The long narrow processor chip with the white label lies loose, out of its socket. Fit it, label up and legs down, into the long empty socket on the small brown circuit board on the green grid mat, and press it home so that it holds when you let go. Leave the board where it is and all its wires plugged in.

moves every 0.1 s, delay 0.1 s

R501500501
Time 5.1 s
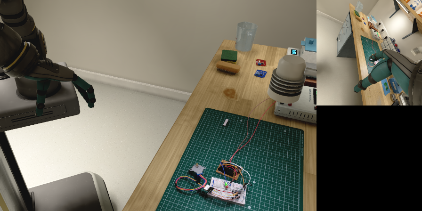C535 R451585365500600500592500538081t513490603i518589604m503590605e405538427

Rm500499500
Ri498500500m500484499
Ri496500500m500463488
Ri496500500m501452468
Ri497500500m502462462
Rm502482471
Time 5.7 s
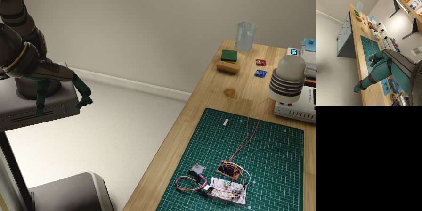C535 R451585365500600500592500538066t513490603i514589604m504547587e405538427

hold
Rm500498494
Rm500500496
R505500503500501500500t500506501i499495501m500500497
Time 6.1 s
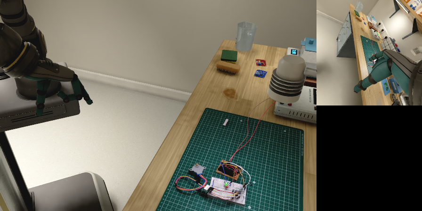C535 R451585365500600500592500538061t513489603i513589604m505536565e405538427

R511500506500502500500t500509500i499490498
R522502512500504500500t500511495i500488494
R532503518500506500500t500513489i500487488
R543505524500508500500t500512487i500490488
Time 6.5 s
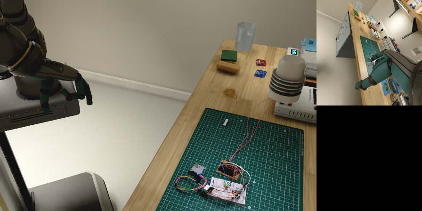C535 R455585367500600500593500536044t513500602i513576601m505537563e406537429

R552506530500510500500t500508494i500498499
R557508533500513500500t500509499i501492499m500500498
R559509534500515500500t500502498i500498498m500500499
R560509534499516500500t500505498i501494496m500500499
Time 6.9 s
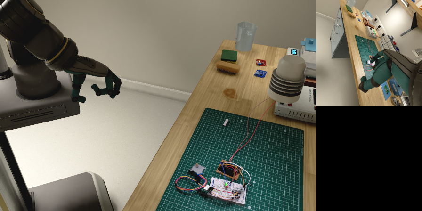C535 R471588376500600500597500525028t513511594i513568595m505537562e408535436

R560510534499517500500t500510497i501491496m500500497
R560511534499517500500t500498498i500502499m500500501
R560512534500518499500
R559513534500518499500
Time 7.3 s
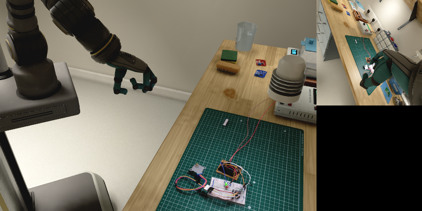C535 R489591387499600500600501506021t513516591i514563591m505537561e412534440

R559514534500518499500
R559515534500518500500
R559516534500518499500
R559518534500518499500
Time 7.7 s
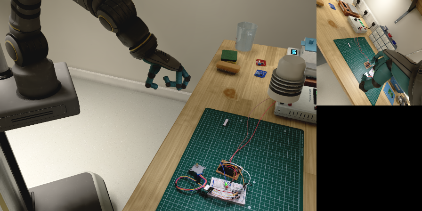C535 R508596398499600500599501487029t513511591i513568591m505537562e420536443

R558519534500517499500
R558521533499516499500
R557524532499515500500
R556527532500514500500
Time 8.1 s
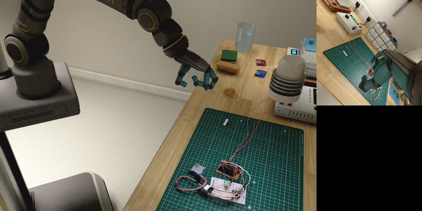C535 R526602408500600500595500468029t513511591i513568591m505537562e433542447

R554531531500513500500
R549534528500510499500
R542536524
R531535518499503499500
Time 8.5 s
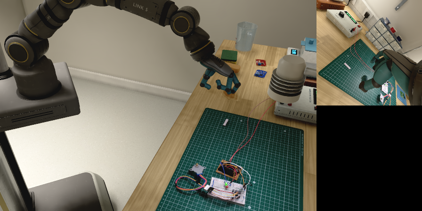C535 R543612418499600500590501456029t513511591i513568591m505537562e446555452

R520531512
R511524507
R505517502
R502510501
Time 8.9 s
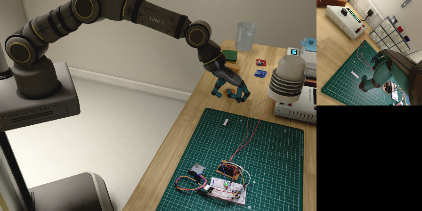C535 R550621422500600500589500454029t513511591i513568591m505537562e451562453

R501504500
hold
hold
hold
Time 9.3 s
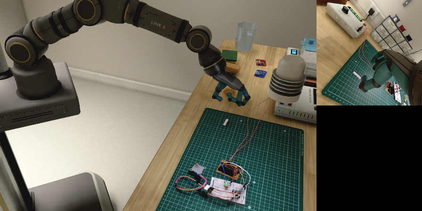C535 R550623422500600500589500455029t513511591i513568591m505537562e451563453

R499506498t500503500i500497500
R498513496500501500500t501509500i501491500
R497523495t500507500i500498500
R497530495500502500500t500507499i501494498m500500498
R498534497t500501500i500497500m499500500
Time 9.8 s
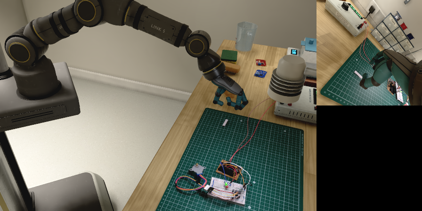C535 R550629421500600500589500454019t513518590i514563591m505537562e452564453

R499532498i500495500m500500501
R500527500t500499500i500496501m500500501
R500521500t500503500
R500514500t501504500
